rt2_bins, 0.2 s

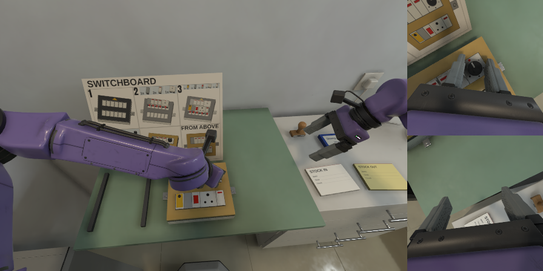R 442 -351 134, 13 48 -87, 97 -26 1, 94. L 401 -52 67, 42 -34 -84, -63 -78 0, 38. Base. Camera 128 -5 552, 65 -4 -76, -6 -100 0

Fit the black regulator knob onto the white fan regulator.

0 128 128 128 128 128 128 1 128 128 132 128 128 128 152 128 128 128
